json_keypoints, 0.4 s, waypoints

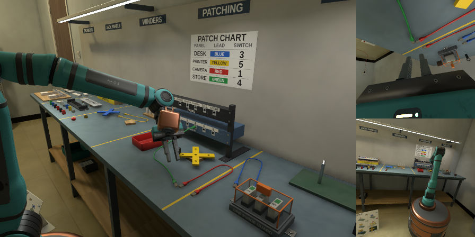R 179 -551 912, -60 -26 -75, 39 -92 1, 21. Base. Camera -508 -619 1284, 95 7 -31, 7 -100 0
{"arm": {"points": [251.1, -519.2, 1001.9, 170.8, -532.0, 911.3, 186.5, -569.5, 911.8]}, "base": [0.0, 0.0, 0.000]}

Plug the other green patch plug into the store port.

{"arm": {"points": [242.0, -519.7, 922.1, 157.1, -535.2, 836.2, 170.9, -573.3, 839.1]}, "base": [-0.1, 0.1, 0.000]}
